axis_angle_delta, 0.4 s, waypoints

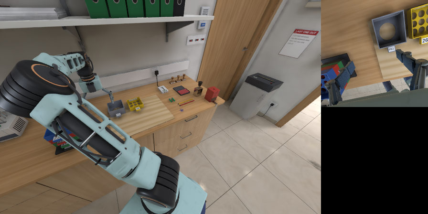R 588 -101 148, 0 0 -100, -42 -91 0, 125. Base. Camera -28 70 597, 46 -58 -67, -78 -62 0

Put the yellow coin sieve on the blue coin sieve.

position: -2.4 -14.5 -1.9; rotation: -0.96 -0.19 -0.20 0.3
base: 0.0 0.0 0.0
